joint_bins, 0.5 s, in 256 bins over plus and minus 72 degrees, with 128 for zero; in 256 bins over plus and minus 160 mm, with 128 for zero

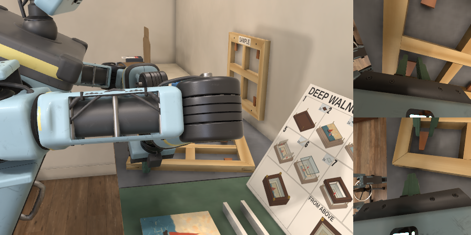R joints 122 17 -112 121 -99 35 8, 333 80 22, -8 57 -82, 99 14 0, 0. L joints 91 52 -72 131 -102 99 154, 373 206 19, 0 0 -100, 98 -21 0, 23. Torso joints 420. Base. Camera 232 -833 459, 19 93 -30, 98 -20 1

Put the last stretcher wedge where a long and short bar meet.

127 127 128 127 128 128 127 0 128 125 126 129 125 130 132 29 128 128 128 128
